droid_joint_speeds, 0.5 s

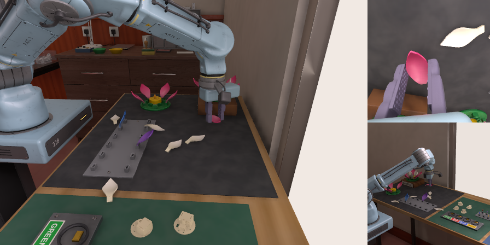R joints 36 62 62 87 -83 80 -103, 642 -33 55, 2 -4 -100, -88 -48 0, 27. Torso joints 428. Camera 609 -618 324, -6 90 -44, 100 7 0

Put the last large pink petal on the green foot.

[-0.33, -0.45, -0.13, 0.74, -0.36, 0.09, 1.16, 0.75, 0.000]
